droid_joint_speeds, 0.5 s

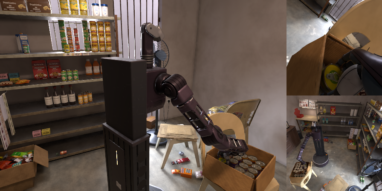R joints 20 32 -13 46 79 -64 -95, 438 -305 609, 1 0 -100, 46 89 1, 39, tips 13 4 104, 13 74 105, 5 37 62, -8 33 55, -18 32 50. Torso joints 642. Base. Camera -551 -632 1348, 64 71 -30, 74 -67 -1

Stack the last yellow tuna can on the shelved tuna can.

[0.00, 0.00, 0.00, 0.00, 0.00, 0.00, 0.00, 0.80, 0.002, 0.050, -0.005, 0.003, -0.053, -0.007, 0.000, 0.000, -0.005, 0.000, 0.000, -0.004, 0.001, 0.001, -0.004, 0.000, 0.000, 0.000, 0.000]
